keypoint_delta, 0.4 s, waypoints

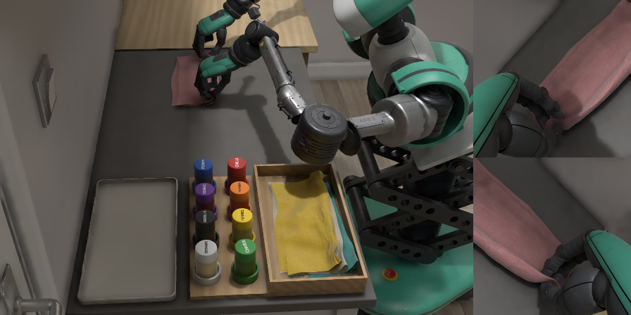R -66 843 1497, -9 100 -3, -96 -10 -25, 0, tips 17 43 122, 24 57 125, 6 57 124, -10 43 56, -22 42 51. L -50 842 1305, -9 100 1, 98 9 -19, 0, tips 17 -44 121, 24 -57 125, 6 -55 123, -10 -43 56, -22 -42 51. Base. Camera 863, 1 63 78, 100 -1 0

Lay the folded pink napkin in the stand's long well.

R473368493508501502500501500t500509497i499493498m500495498r500500500l500500500 L471367494505500500505501499t500492497i499506498m500505498r500500500l500500500 B500500500
